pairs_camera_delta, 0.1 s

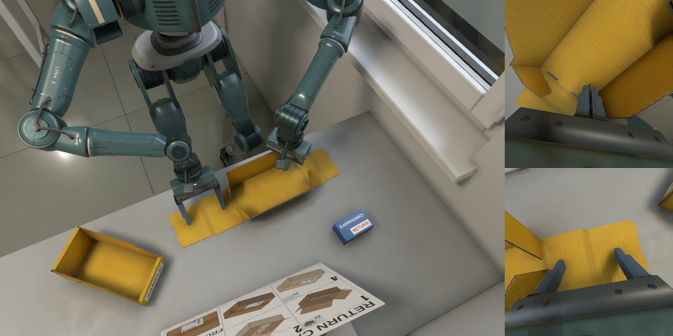R -129 121 958, 24 83 50, -90 38 -21, 90. L 96 -9 1014, 0 52 86, -86 -43 26, 2. Base. Camera 907, -1 -50 -87

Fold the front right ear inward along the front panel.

R: position x=-2 y=+7 z=+11 rotation rx=+1.2 ry=-0.3 rz=+0.1 | L: position x=+2 y=-1 z=+3 rotation rx=+0.5 ry=+1.2 rz=+3.1 grip=-2 | base forward=+0 left=+0 turn_left=+0.0
